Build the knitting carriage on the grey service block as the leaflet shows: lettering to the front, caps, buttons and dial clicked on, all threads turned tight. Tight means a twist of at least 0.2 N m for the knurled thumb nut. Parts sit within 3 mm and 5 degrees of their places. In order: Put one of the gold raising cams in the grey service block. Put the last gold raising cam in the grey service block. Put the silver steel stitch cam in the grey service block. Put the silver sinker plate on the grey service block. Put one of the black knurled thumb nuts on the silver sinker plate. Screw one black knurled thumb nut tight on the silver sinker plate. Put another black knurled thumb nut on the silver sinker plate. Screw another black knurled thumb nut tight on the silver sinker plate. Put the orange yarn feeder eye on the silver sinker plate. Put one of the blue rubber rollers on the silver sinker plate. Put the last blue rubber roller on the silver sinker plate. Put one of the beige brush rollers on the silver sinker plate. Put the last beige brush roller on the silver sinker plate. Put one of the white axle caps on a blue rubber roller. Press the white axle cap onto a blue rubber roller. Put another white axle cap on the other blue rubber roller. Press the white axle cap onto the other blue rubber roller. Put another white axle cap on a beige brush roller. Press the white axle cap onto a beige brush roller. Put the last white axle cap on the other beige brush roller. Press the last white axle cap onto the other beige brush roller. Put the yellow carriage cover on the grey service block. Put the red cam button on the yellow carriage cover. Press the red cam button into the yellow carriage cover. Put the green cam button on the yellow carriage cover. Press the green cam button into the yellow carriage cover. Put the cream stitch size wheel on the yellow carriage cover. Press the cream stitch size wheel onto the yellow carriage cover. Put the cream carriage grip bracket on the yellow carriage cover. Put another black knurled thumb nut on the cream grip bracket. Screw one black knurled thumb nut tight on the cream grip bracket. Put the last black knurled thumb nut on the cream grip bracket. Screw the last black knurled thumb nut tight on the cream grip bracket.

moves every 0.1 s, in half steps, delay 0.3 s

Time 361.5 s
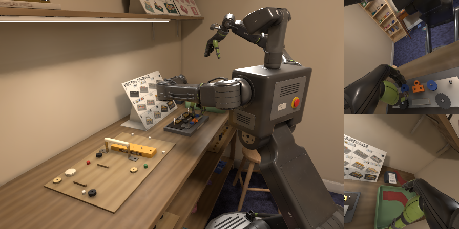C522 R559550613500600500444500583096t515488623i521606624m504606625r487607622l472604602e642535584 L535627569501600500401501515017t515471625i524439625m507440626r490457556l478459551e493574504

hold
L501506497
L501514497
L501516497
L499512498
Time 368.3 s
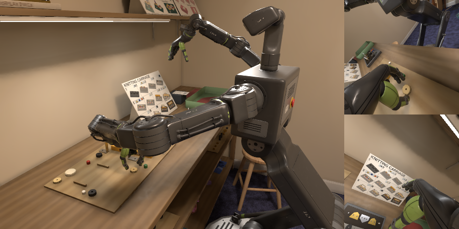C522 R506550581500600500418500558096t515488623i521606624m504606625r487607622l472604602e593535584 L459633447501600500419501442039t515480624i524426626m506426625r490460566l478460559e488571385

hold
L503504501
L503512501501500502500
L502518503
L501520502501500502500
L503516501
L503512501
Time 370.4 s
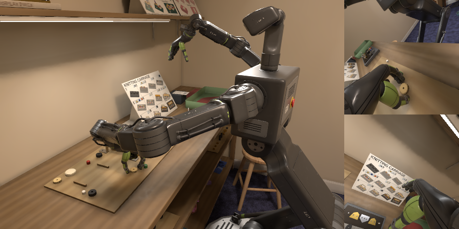C522 R506550581500600500418500558096t515488623i521606624m504606625r487607622l472604602e593535584 L459638447500600500419500442038t515480625i523426625m506426625r490460566l478460559e487573385

Lt500492499i500505500m500505500
Lt500492499i500506500m500505500
Lt500498500i500506500m500502500
Lt500497499i499501499
Lt501492498i499502499m500502499r500500499l500500499
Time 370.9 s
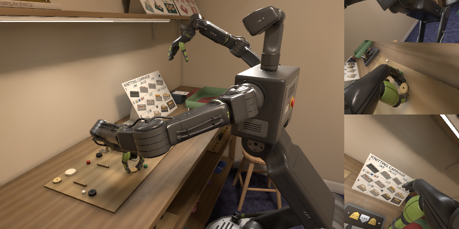C522 R506550581500600500418500558096t515488623i521606624m504606625r487607622l472604602e593535584 L459638447500600500419500442025t515474625i524435626m506434625r490460566l478460559e487573385

Lt501488497i499503498m500504498r500500497l501500497
hold
Lr500500497
Li499504499r500500497l500500498
Ll500500498
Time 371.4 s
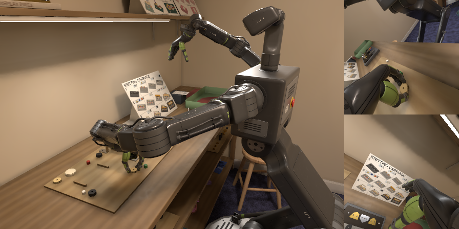C522 R506550581500600500418500558096t515488623i521606624m504606625r487607622l472604602e593535584 L459638447500600501419500442022t515473625i524436625m506435625r490460565l479460558e487573385

Lr500500497l500500498
L504496503r500500497l501499498
L504472503
L507448508502494499500r500499498l500499498
L523448533500478500500e507478484
L542464559500460500500
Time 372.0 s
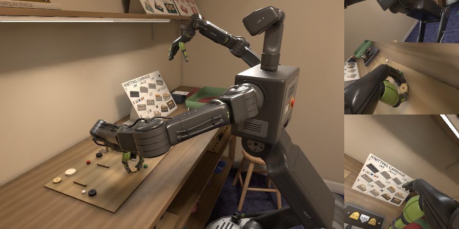C522 R506550581500600500418500558096t515488623i521606624m504606625r487607622l472604602e593535584 L459638447500600500419500442022t515473624i524436625m506435625r490460559l479460554e487573385

L551476575500450500500r499499499l500499499
L552484576500446500500
L551488579502446499500
L551490579503446501500t500491498r500499499l500500499
L553490578501446502500
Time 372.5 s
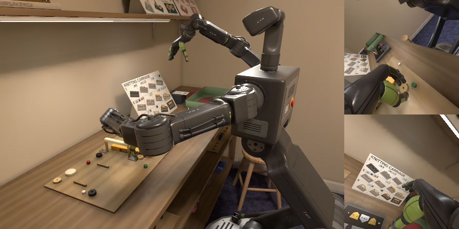C522 R506549581500600500418500558096t515488623i521606624m504606625r487607622l472604602e594535584 L466628458500600500436500423022t515472624i524436625m506435625r490459557l479459552e489569381

L554488580500446500500e483490523
L552488576502448499500
L552488572502450499500
L553490574500450500500
L552490576500448500500e465520581
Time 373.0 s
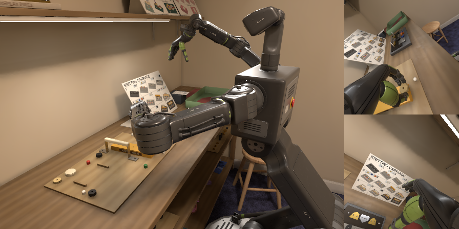C522 R506550581500600500418500558096t515488623i521606624m504606625r487607622l472604602e593535584 L480626479500600499482499402022t514472624i524436625m506435625r490458556l478458551e488568384

L551488579500446500500
L551488579502446499500
L551488579503446501500
L552490576501444502500
L553490578500444500500e503510657
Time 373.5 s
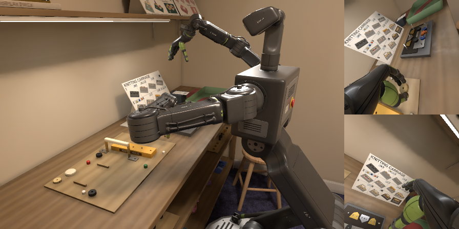C522 R506550581500600500418500558096t515488623i521606624m504606625r487607622l472604602e593535584 L494624502500600499534499406022t514472624i524436625m506435625r490458556l478458551e478572409

L553490578500446500500
L550490577498446501500
L549490576498446501500
L551490575500446500500e560482636
L550492573500448500500e564452622
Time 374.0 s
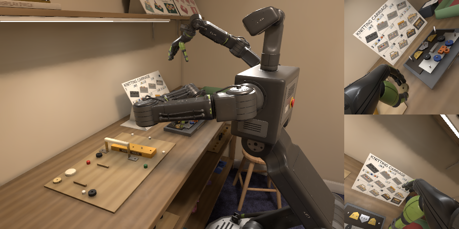C522 R506550581500600500418500558096t515488623i521606624m504606625r487607622l472604602e593535584 L507621521500600501572500431022t514472624i524436625m506435625r490458556l478458551e479575442

L538510556500460500500e555456591
L525536532500476500500e540504551
L509532511501488502500e520526519
hold
L500500496
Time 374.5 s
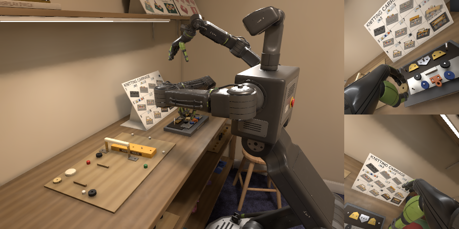C522 R507550582500600500418500558096t515488623i521606624m504606625r487607622l472604602e593535584 L520621541500600500596500471022t514472624i524436625m506435625r490458556l478458551e494570475

hold
hold
L502498499
hold
L497502499
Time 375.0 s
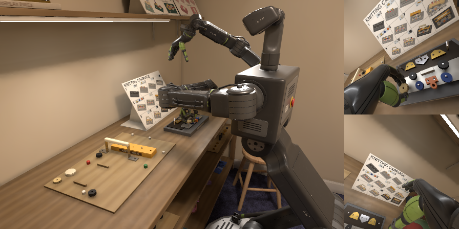C522 R506550581500600500418500558096t515488623i521606624m504606625r487607622l472604602e593535584 L521625542500600500597500476022t514472624i524436625m506435625r490458556l478458551e497573478

L497506499
L497508499501498502500
L499506498
L499506498
L501506497t502491498i500504499m500505498r500499499
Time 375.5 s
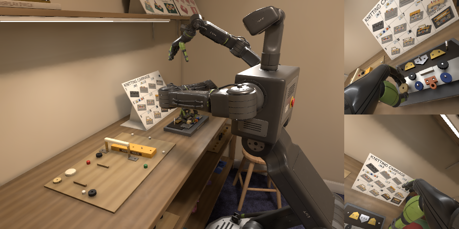C522 R506550582500600500418500558096t515488623i521606624m504606625r487607622l472604602e594535584 L521626543500600500597500476022t514472624i524436625m506435625r490458556l478458551e497573478

L501504497
hold
hold
L500498496
L500492496
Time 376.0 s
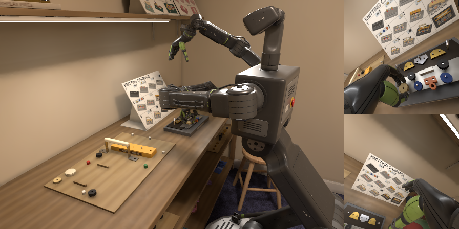C522 R507550582500600500418500558096t515488623i521606624m504606625r487607622l472604602e594535584 L520628543499600501597501477022t515473624i524436625m506436624r490457556l478458551e497574478

L498496497
L498500497
L500506496
L501506497
hold
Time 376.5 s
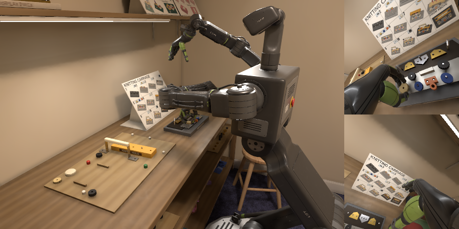C522 R506550582500600500418500558096t515488623i521606624m504606625r487607622l472604602e593535584 L520627543499600500597501477022t516473624i524436625m506436625r490457555l478458551e497574478

hold
L501500497
hold
hold
hold
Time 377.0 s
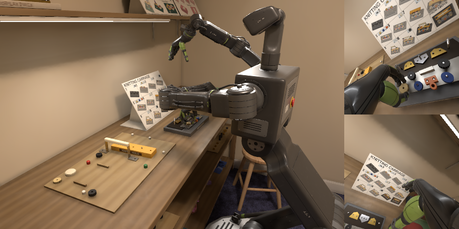C522 R506550582500600500418500557096t515488623i521606624m504606625r487607622l472604602e593535584 L520629543499600500597501477022t516473624i524436625m506436625r490457555l478458551e497575477

L498498497t500490498m500504499
hold
L500498496
hold
hold
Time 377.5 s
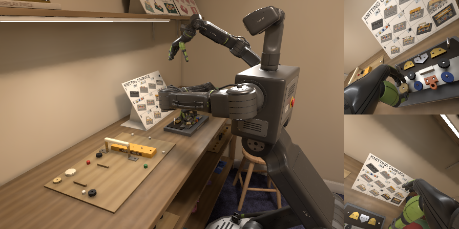C522 R506550582500600500418500558096t515488623i521606624m504606625r487607622l472604602e594535584 L520629543499600500597501477022t516473625i524436625m506436625r490457555l478458551e497575477

hold
L499506498
L499514498
L501516497
L501512497
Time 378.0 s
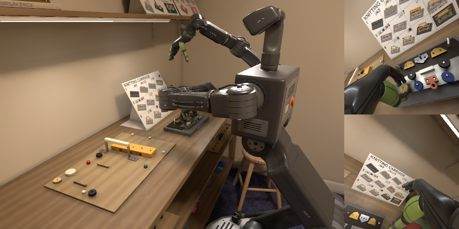C522 R507550582500600500418500558096t515488623i521606624m504606625r487607622l472604602e593535584 L520629542499600501597501477022t515473625i524436625m506435625r490457555l478458551e497575477

hold
hold
hold
L500502496t500493498i499503499m500503499
L500500496t500497500i500501500m500501500
Lt500501500i500499500m500499500
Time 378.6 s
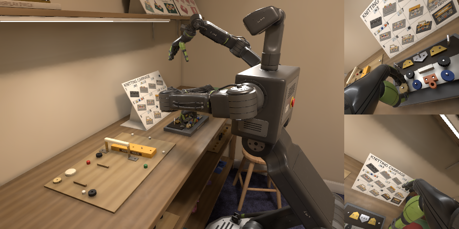C522 R507550582500600500418500558096t515488623i521606624m504606625r487607622l472604602e593535584 L520632543499600501597501477022t515473625i524436625m506436625r490457555l478458551e497577477

Lt500503500i500496500m500497500
L501500497t500505500i500494500m500494500
L501496497t500508499i500490500m500490500r500502504l500501504
L501474497t500505500i500489501m500490501r500501503l500501503
L499448498i499493500m500494500r500502507l501502506
L493432492i499499500m500499500r500501504l500500503e489454497
L483432482t500499500i500502500m500502500l500500503e482428489
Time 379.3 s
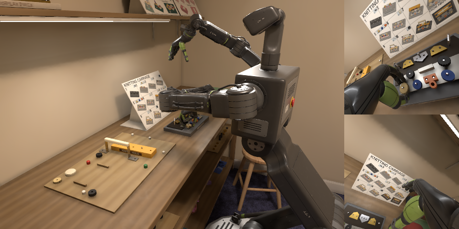C522 R506550582500600500418500558096t515488623i521606624m504606625r487607622l472604602e593535584 L520631542499600500597501477036t515480624i524429625m506428625r490458557l478459552e497577477

Re497500499 L454450459500498500500r500500502l500500502e464420460
L425472434r500500502e446446425
L412490421r500500502e441480402
L408496416r500500502l501500501e450488398
L409500418500498500500r500500502
